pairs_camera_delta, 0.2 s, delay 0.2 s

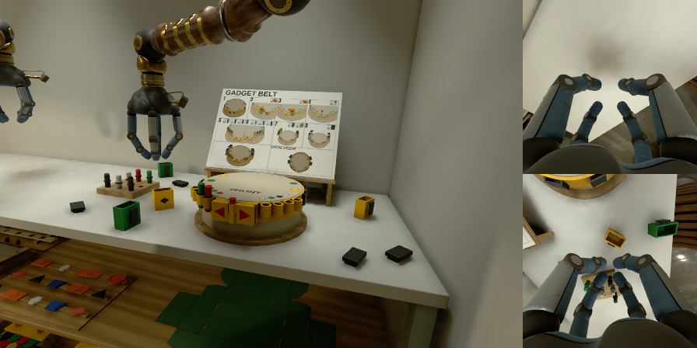R -297 -60 785, -4 97 24, -96 3 -27, 25, tips 0 -22 179, 22 0 179, 0 22 179, -22 0 178. L -891 -202 991, -4 97 24, 97 10 -21, 50, tips 0 35 179, 34 0 178, 0 -35 179, -35 0 179. Base. Camera 303, 4 -97 -25

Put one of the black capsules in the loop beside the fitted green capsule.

R: position x=-85 y=-6 z=+43 rotation rx=+0.7 ry=-6.7 rz=-1.5 grip=+1 thumb thumb_x=+0 thumb_y=+0 thumb_z=+1 index index_x=+0 index_y=+0 index_z=+0 middle middle_x=+0 middle_y=+0 middle_z=+0 ring ring_x=-1 ring_y=+0 ring_z=+0 | L: position x=-1 y=+0 z=+0 rotation rx=+0.0 ry=+0.0 rz=-0.1 grip=+1 thumb thumb_x=+0 thumb_y=+0 thumb_z=+0 index index_x=+0 index_y=+0 index_z=+0 middle middle_x=+0 middle_y=+0 middle_z=+0 ring ring_x=+0 ring_y=+0 ring_z=+0 | base forward=+0 left=+0 turn_left=+0.0
